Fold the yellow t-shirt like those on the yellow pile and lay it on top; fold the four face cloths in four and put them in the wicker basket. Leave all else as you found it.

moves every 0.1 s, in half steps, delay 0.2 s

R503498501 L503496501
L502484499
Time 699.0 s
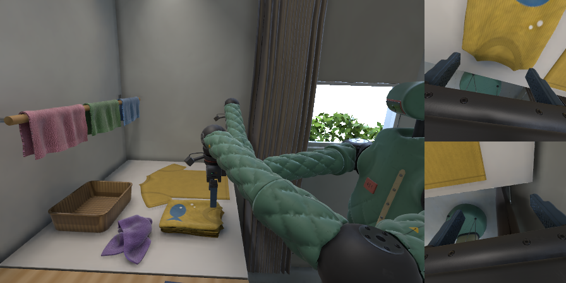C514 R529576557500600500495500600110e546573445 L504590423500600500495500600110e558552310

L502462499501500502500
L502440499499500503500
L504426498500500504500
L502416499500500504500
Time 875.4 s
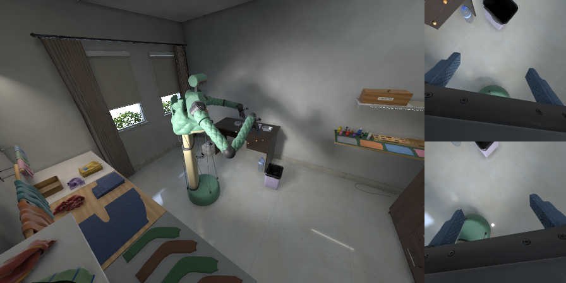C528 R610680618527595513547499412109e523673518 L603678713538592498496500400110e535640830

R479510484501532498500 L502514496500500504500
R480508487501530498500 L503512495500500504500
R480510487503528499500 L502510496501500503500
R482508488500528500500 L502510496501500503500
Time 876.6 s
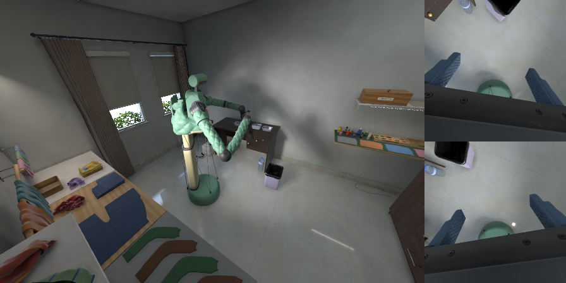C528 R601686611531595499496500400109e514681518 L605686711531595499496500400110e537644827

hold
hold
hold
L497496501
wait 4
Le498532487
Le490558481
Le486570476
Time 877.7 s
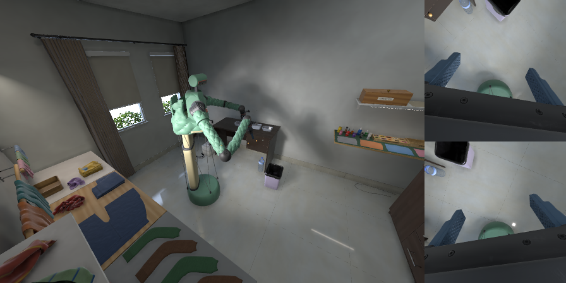C528 R601686611531595499496500400109e514681518 L605686711531595499496500400110e537643827

Le487564474
Le486566472
Le487568470
Le486568467
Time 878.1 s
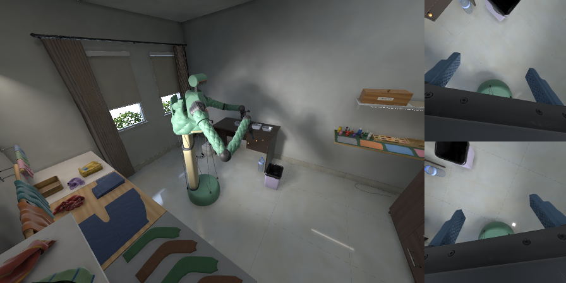C528 R601686611531595499496500400109e514681518 L605686711531595499496500400110e533658823

Le486568463
Le485566460
Le485568457
Le484566455
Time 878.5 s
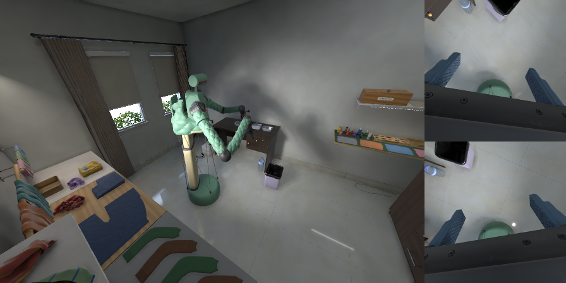C528 R601686611531595499496500400109e514681518 L605686712531595499496500400110e530668818

Le484568450
Le485564448
Le486560447
Le492540461
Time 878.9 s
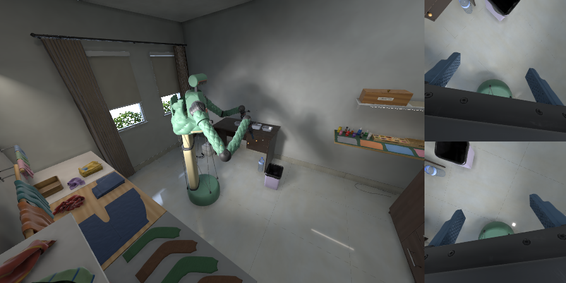C528 R601686611531595499496500400109e514681518 L605686711531595498496500400110e525682810

hold
hold
hold
hold
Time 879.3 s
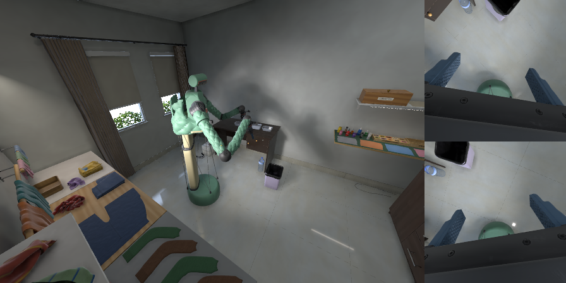C528 R601686611531595499496500400109e514681518 L605686711531595499496500400110e522690803

B501500500
B503499500
B504499500
B505498499
B507498499
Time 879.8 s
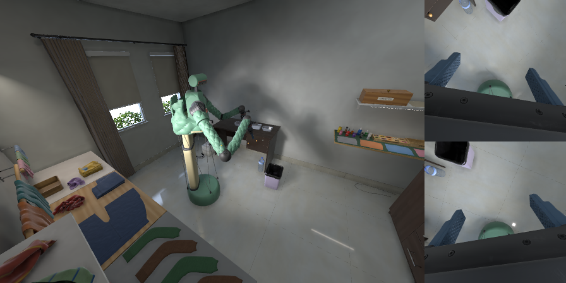C528 R601686611531595499496500400109e514681518 L605686711531595499496500400110e523690803

B509498499
B510497499
B511497498
B512496498
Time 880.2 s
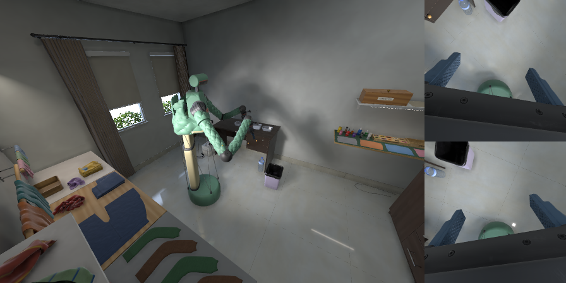C528 R605686610531595499496500400109e518681517 L609686710531595499495500400110e527690802

B514496498
B515496498
B516495498
B517495497
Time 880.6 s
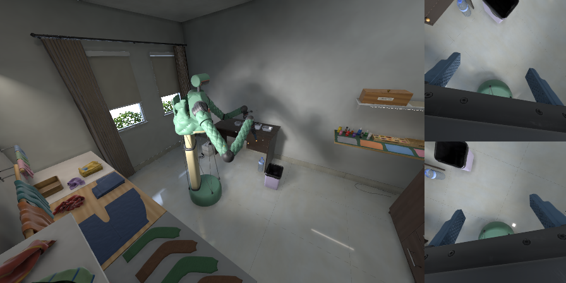C528 R609686607531595499495500400109e521681515 L613686707531595499495500400110e531690800

B519494497
B521494497
B521494498
B522494497
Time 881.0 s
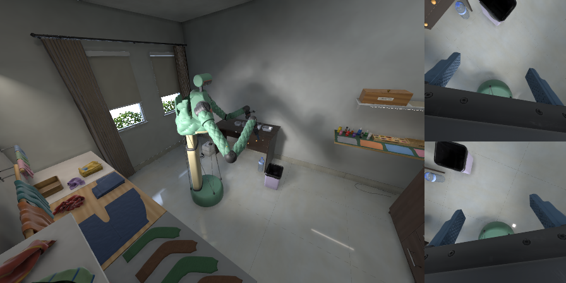C528 R616686603531595498494500400109e529681511 L622686703531595498494500400110e542690796

B524493496
B525492496
B526492497
R498498499 B526492497
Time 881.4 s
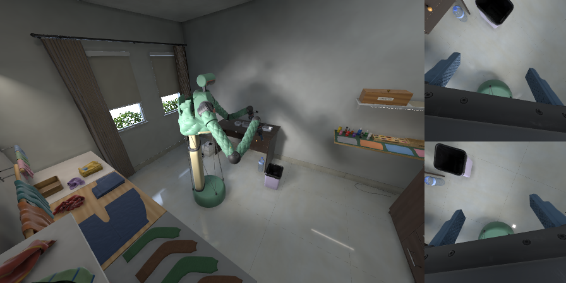C528 R625686598531595498493500400109e537681507 L631686698531595498493500400110e553690792

B528492496
B529491495
B530491496
B531491496
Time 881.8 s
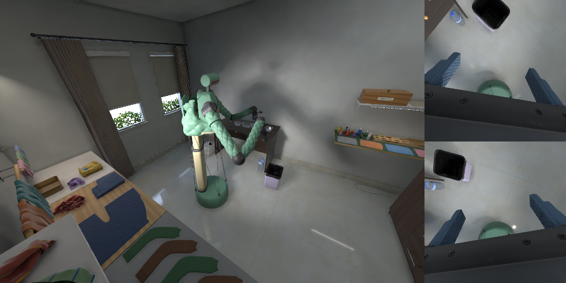C528 R634686593531595498493500400109e544681503 L641686693531595498492500400110e562690788

B532491496
B532490495
B534490495
B535490495
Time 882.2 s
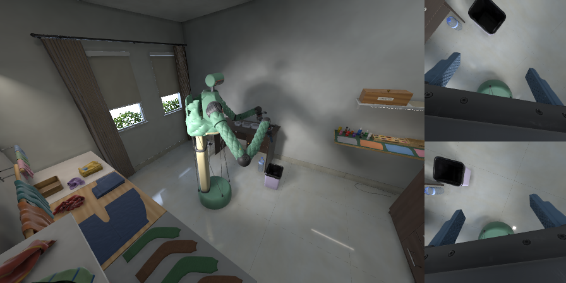C528 R645686587531595497491500400109e554681498 L654686687531595497491500400110e576690782

B535490495
B536489495
B536489495
B537489495
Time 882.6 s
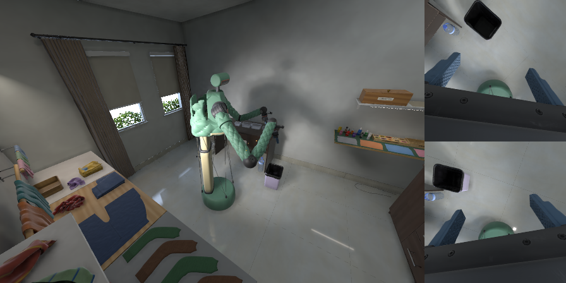C528 R658686579531595497490500401109e566681491 L668686679531595497490500401110e592690775

B537489495
B537489495
B538489495
B540488494
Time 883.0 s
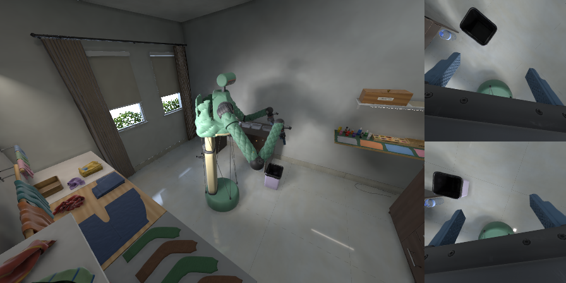C528 R672686571531595497489500401109e578681484 L683686670531595497488500401110e608690768

B540488494
B540488494
B541488495
B540488495
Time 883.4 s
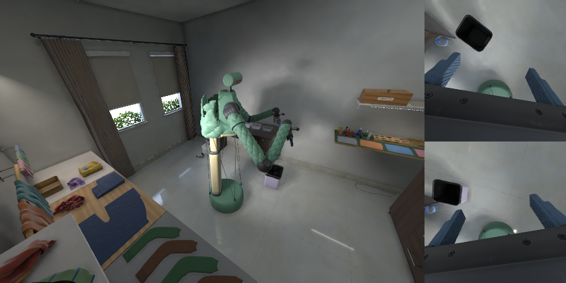C528 R686686562531595496487500401109e591681477 L699686661530595496487500401110e625690760

B541488494
B541488494
B541488494
B541487494
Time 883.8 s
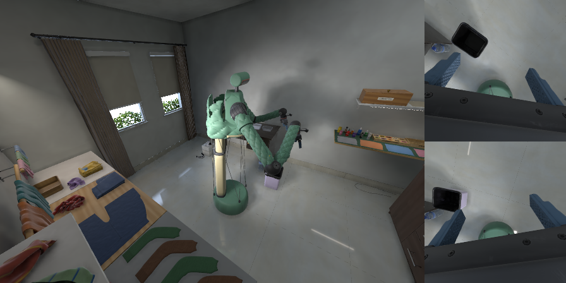C528 R703686551531595495485500401109e608681467 L718686650530595495485500401110e648690749

B540488494
B540488495
B540488495
B541488494
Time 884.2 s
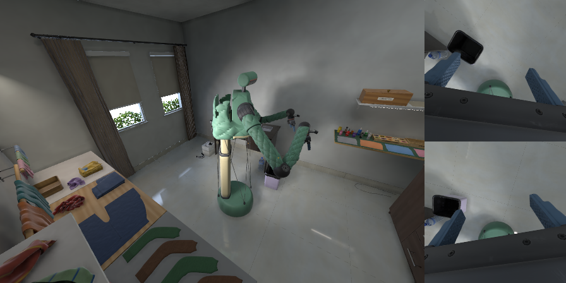C528 R716686541531595495484500401109e618681460 L732686640530595495483500401110e661690742

B540488494
B540488494
B540488495
B541488494
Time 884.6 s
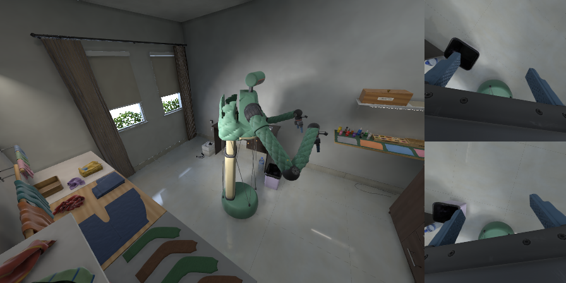C528 R730686531531595494482500402109e631681451 L748686630530595495482500402110e679690733

B539488495
B540488494
B538489495
B539488494
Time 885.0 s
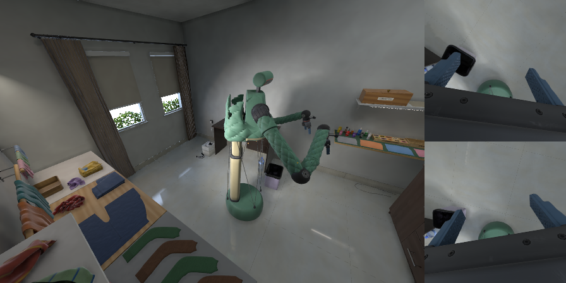C528 R744686521531595494480500402109e644681443 L764686619530595494480500402110e697690723

B537489495
B537489495
B537489495
B536489495
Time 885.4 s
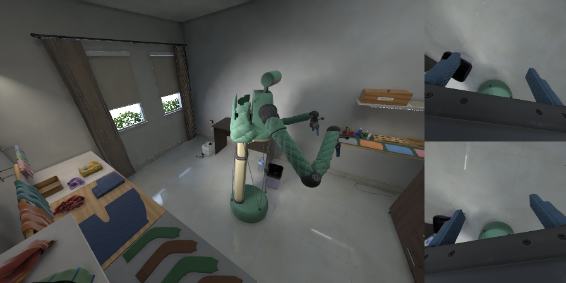C528 R757686511531595494479500402109e656681434 L779686609530595494479500402110e713690714

B534490495
B535490495
B534490495
B533490495
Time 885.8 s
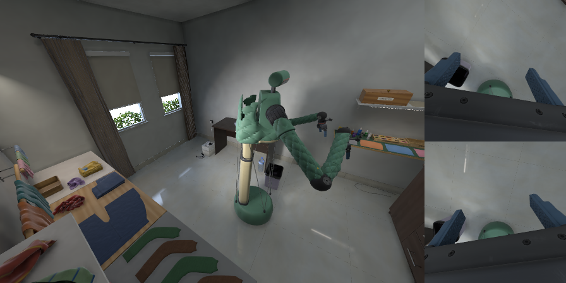C528 R771686500530595493477500403109e670681424 L794686598530595493477500403110e732690702

B532490495
B531491496
B530491496
B530491496
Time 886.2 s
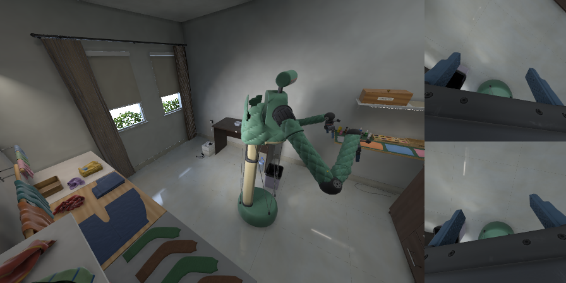C528 R781686492530595493476500403109e677681418 L805686589530595493476500403110e742690696

B528492496
B527492496
B527492496
B525492497
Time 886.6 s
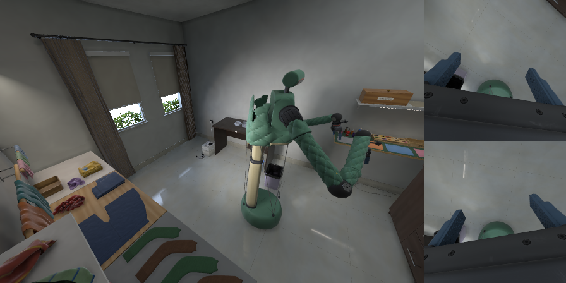C528 R792686483530595492475500403109e688681410 L817686580530595492475500403110e757690686

B524493497
B523493497
B521494497
B520494497
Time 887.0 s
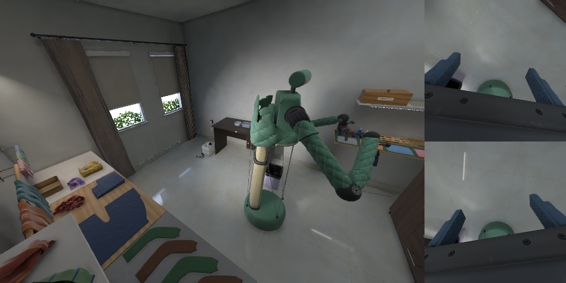C528 R799686477530595492474500403109e694681405 L825686573530595492474500403110e765690681

B519495497
B518495498
B517495498
L499498502 B516495498
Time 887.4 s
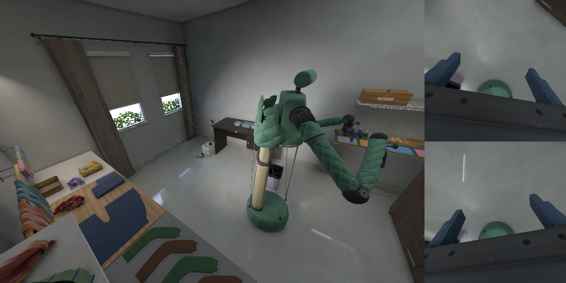C528 R806686471530595492473500404109e700681400 L833686567530595492473500404110e774690676

B514496498
B513496498
B511497498
B510497498
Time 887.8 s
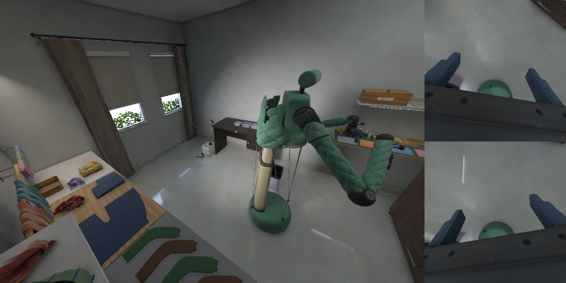C528 R812686466530595492473500404109e706681396 L840686562530595492472500404110e781690671

B509497499
B507498499
B506498499
B504499499
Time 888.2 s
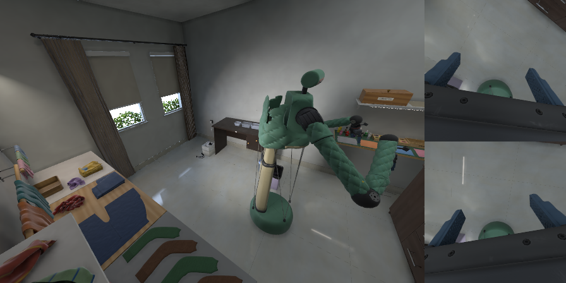C528 R815686463530595491472500404109e708681394 L843686560530595492472500404110e784690669

B503499500
hold
hold
hold
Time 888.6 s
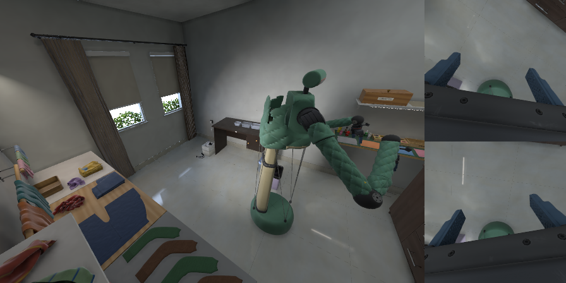C528 R816686462530595491472500404109e709681393 L845686558530595492472500404110e786690667

hold
B502498502
B504496505
B507493509
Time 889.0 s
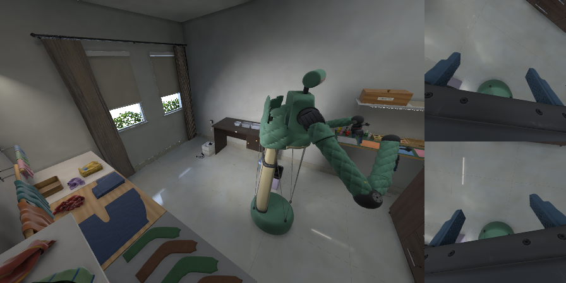C528 R816686462530595491472500404109e710681392 L844686558530595491472500404110e786690667

B509491512
B512489515
B514487517
B516484520
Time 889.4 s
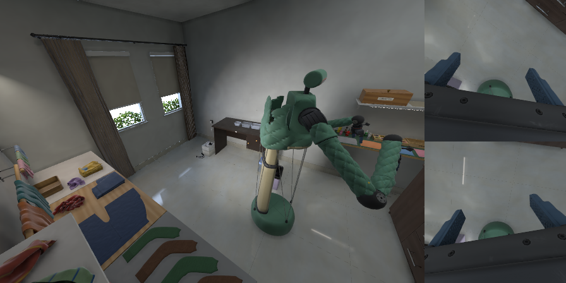C528 R820686462530595492474500403109e715681390 L846686559530595492474500403110e786690667

B518482523
B520480526
B523478529
B525476532
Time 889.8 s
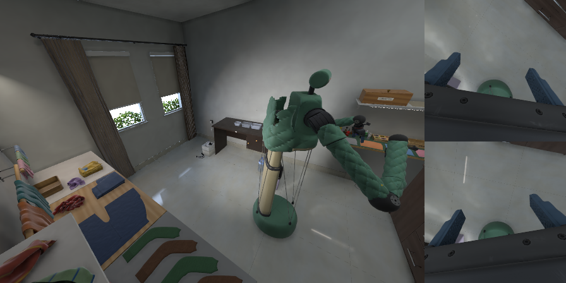C528 R831686463531595494481500402109e734681384 L851686562530595494480500402110e783690665

B528474534
B528473535
B531472538
B532470541
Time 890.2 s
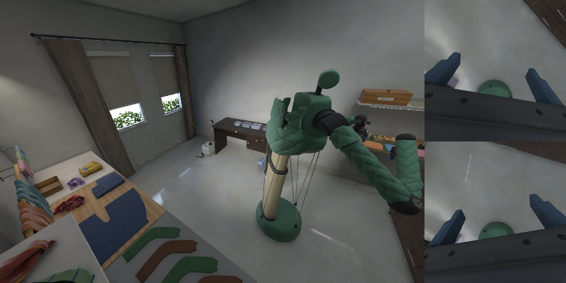C528 R847686466531595497490500401109e758681378 L857686566531595497489500401110e780690662

B534469542
B535467544
B537466546
B537465546
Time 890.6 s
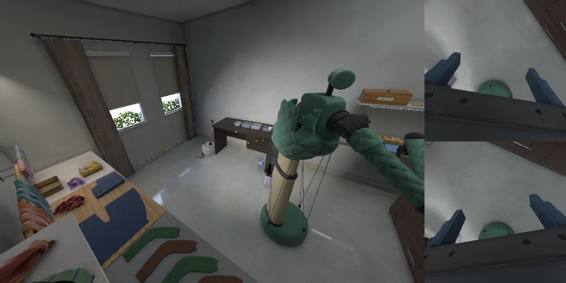C528 R863686471531595500500500400109e780681375 L864686571531595500500500400110e777690660

B538464548
B540463549
B540463550
B540463550
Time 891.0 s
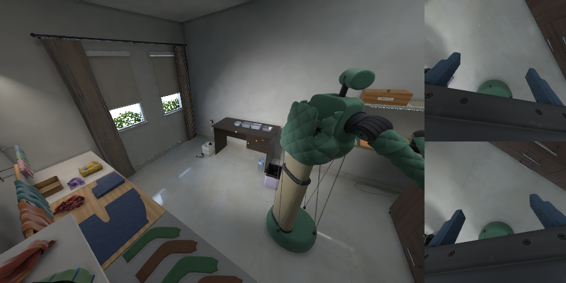C528 R885686480531595504513500401109e815681373 L871686579530595504513500401110e774690656

B541463551
B542462552
B542462551
B542462551
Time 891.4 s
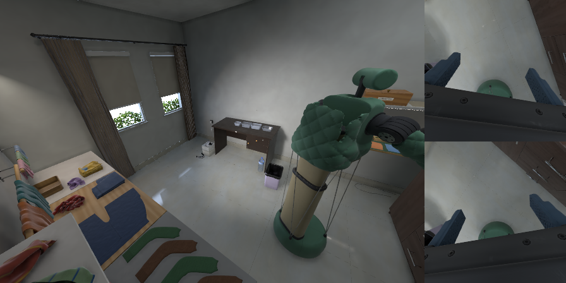C528 R906686493530595509528500404109e852681377 L878686589530595509527500404110e771690651

B541462550
B540462551
B541462551
B539464549
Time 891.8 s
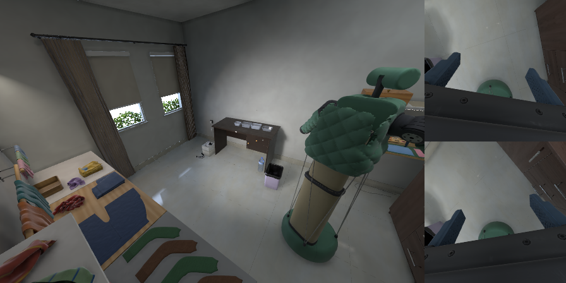C528 R928686511528595514543500410109e899681390 L885686601528595513543500410110e768690643

B538465547
B539465548
B538466546
B535467544
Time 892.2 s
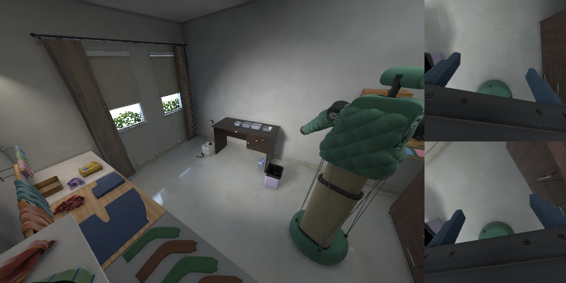C528 R943686529526595517555500417109e931681405 L888686612526595517555500417110e767690638

B533468542
B532469541
B531471539
B530473537
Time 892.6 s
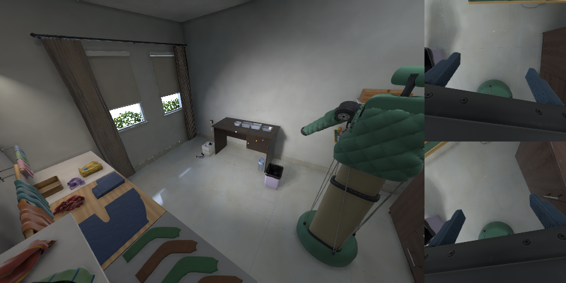C528 R954686545524595520564500423109e952681418 L890686622523595520564500423110e766690634

B528474535
B525476531
B523478529
B521480527
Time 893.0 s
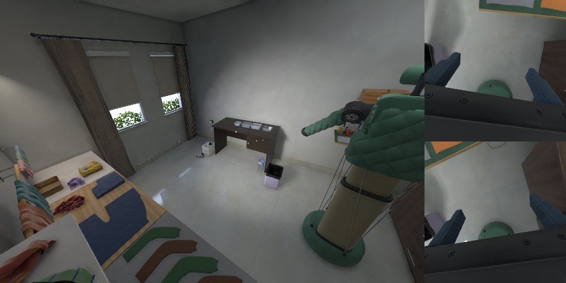C528 R963686563521595523573500432109e979681438 L890686632521595522573500431110e766690629

B519481525
B517484521
B515486518
B512488515
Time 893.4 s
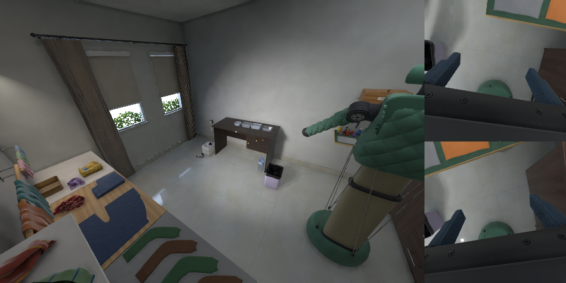C528 R968686575519595524578500437109e992681451 L890686638519595524578500437110e767690626

B509491512
B507493510
B505495506
hold
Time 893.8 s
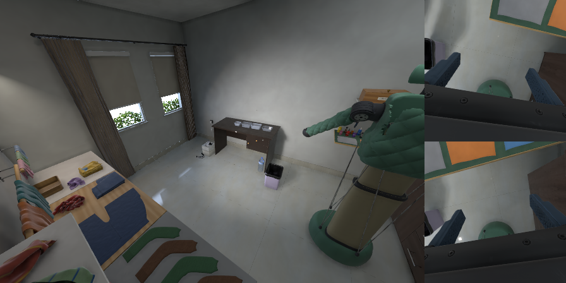C528 R970686582518595525581500441109e999681458 L890686641518595525580500440110e767690624

hold
hold
R491504504498494499500 L498504499502508501497e499488511
R487512511498486499494 L502514501501516503492e490478518
